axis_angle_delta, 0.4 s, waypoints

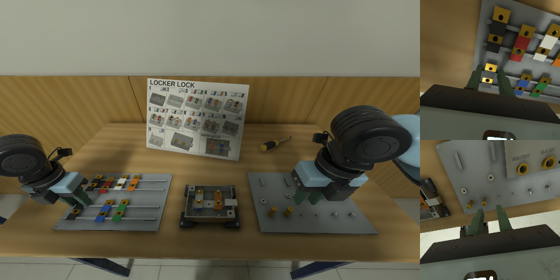R 383 -242 103, 0 0 -100, 1 -100 0, 29. L 414 399 25, 1 0 -100, 0 -100 0, 34. Base. Head 0 40. Camera 208 0 445, 77 0 -64, 0 -100 0

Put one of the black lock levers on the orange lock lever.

right position: -0.1 0.0 0.0
left position: 0.0 0.0 0.2; rotation: 0.59 0.80 0.14 0.7; gripper: 1.8
base: 0.0 0.0 0.0
